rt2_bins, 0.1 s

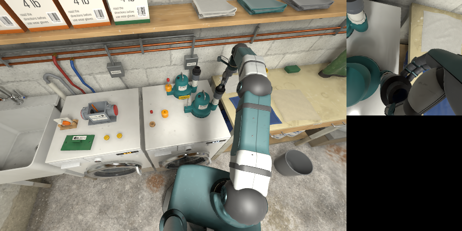R 699 51 227, -58 15 -80, 77 -20 -60, 60, tips 16 9 125, 22 84 125, 4 84 125. Base. Head 15 58. Camera 7 191 879, 51 14 -85, 26 -97 0

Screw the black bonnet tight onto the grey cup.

0 127 126 128 128 128 85 137 128 128 128 128 128 128 128 128 128 128 128 128 128 128
